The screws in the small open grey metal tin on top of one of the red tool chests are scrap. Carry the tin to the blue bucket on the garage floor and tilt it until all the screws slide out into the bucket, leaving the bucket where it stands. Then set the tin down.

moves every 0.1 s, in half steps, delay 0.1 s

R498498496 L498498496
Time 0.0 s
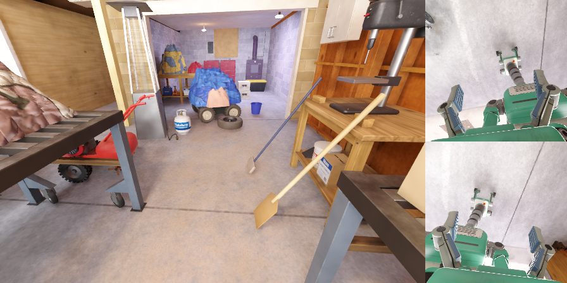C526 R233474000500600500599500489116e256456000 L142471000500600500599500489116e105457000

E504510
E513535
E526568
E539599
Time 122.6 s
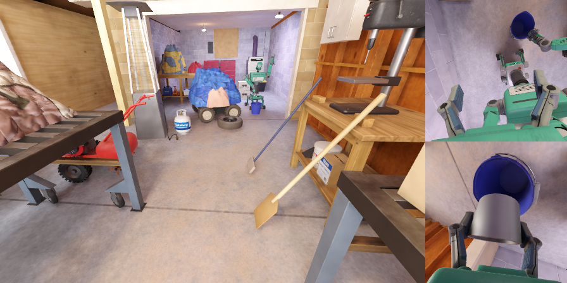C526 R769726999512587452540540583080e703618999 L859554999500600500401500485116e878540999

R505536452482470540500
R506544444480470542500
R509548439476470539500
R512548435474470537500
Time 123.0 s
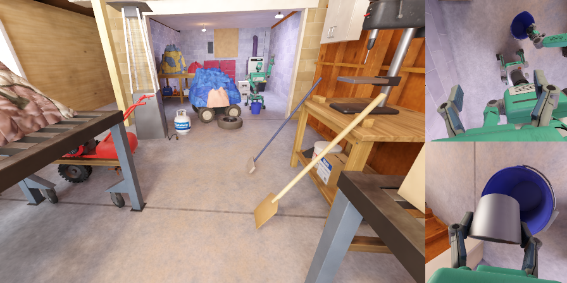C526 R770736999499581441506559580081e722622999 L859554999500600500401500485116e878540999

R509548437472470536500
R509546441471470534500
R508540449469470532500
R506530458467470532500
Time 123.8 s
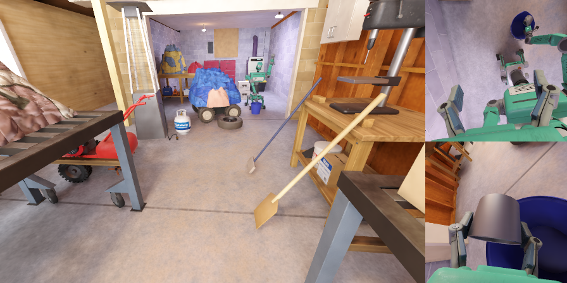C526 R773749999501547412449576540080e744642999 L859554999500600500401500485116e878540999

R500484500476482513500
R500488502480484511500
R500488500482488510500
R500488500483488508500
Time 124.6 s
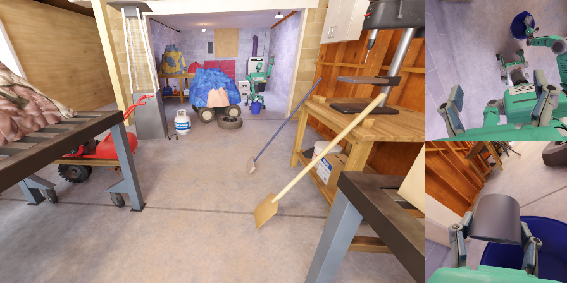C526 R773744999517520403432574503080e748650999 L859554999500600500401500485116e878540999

R500488500483488506500
R502488500481488503500
R500488500481488503500
R500488502483488506500
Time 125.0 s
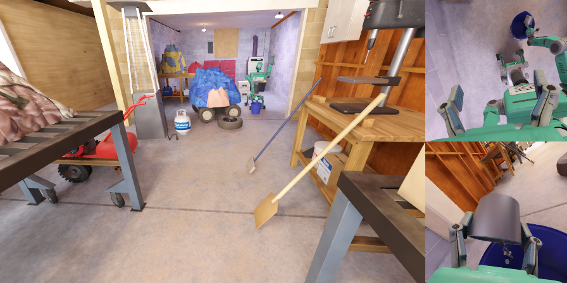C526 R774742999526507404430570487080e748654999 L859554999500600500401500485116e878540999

R500488502483488504500
R502486500481488503500
R502488502483490504500
R500490502488492502500
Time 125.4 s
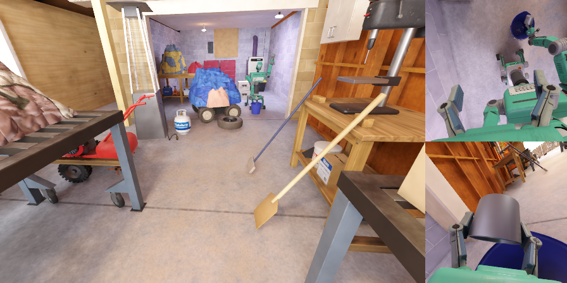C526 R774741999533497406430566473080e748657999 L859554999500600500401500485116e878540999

R500494502492494501500
R500496502
hold
hold
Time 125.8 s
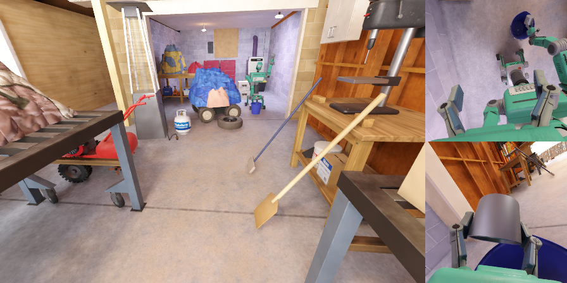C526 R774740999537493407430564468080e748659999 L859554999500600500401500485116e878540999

hold
hold
hold
hold
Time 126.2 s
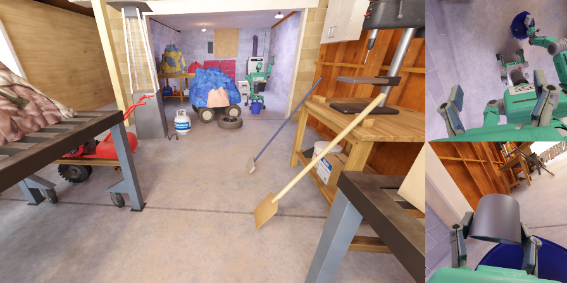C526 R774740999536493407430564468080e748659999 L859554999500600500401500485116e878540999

hold
hold
hold
hold
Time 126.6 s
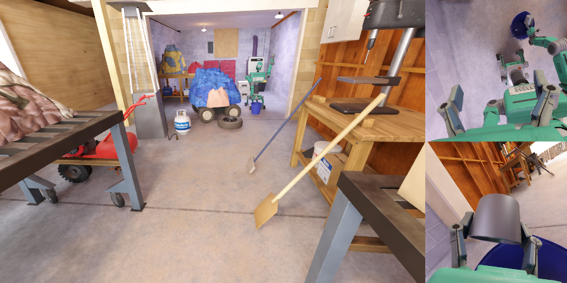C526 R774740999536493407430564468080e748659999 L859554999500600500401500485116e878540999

R497496504503504496500
R493496509503510492500
R486494516506518487500
R478492523511526481500
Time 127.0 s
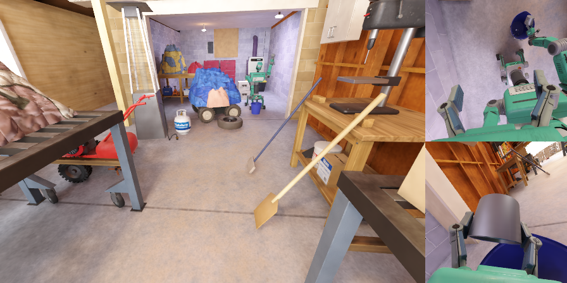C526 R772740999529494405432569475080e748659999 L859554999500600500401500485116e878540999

R471490532516536474500
R466490539519544468500
R461492543521550465500
R459492547524552463500
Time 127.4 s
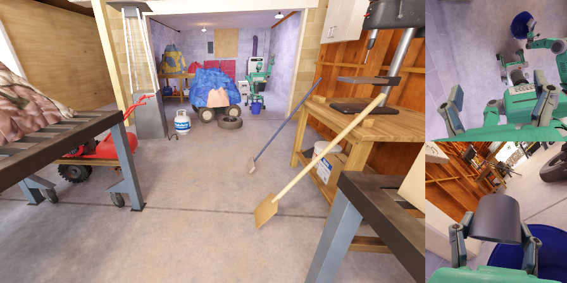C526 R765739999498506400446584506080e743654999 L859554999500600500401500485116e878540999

R459490549524554463500
R459492549522554463500
R456496550520554460500
R454500552521552457500
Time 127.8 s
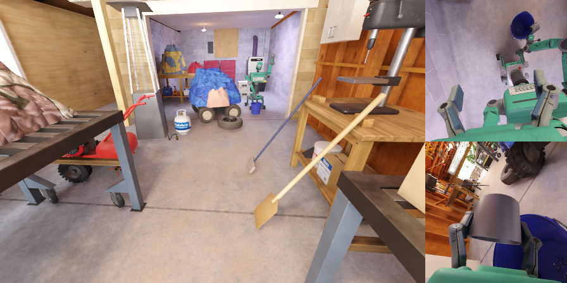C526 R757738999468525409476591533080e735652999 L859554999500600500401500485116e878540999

R452506554517550454500
R450512553513550453500
R447520555511548451500
R447524555507546451500
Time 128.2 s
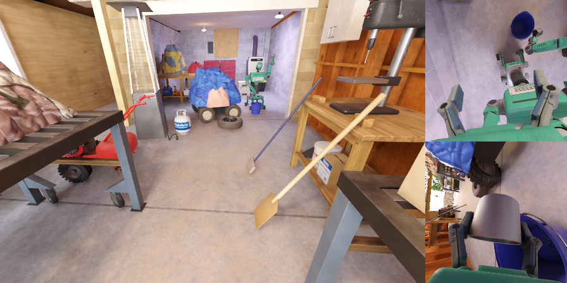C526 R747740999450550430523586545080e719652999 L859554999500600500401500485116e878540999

R445532555500544447500
R443540556496542445500
R441548556490540446500
R442552554484538445500
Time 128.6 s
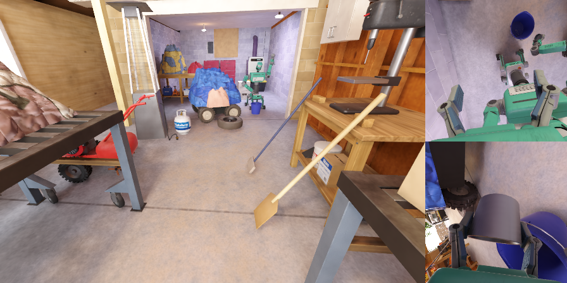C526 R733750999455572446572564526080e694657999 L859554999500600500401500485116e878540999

R440560554480536444500
R440568552478536446500
R442578552477534450500
R446582551478532454500
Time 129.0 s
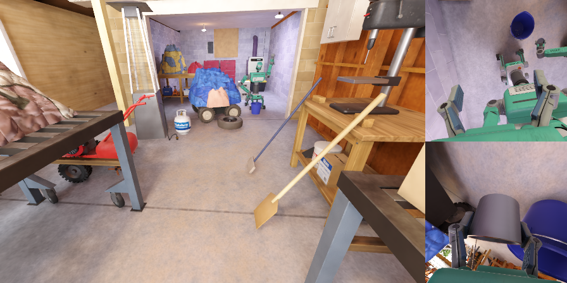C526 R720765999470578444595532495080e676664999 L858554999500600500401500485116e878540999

R455588548482530459500
R461592543485526465500
R470598538488522474500
R479600533490518482500
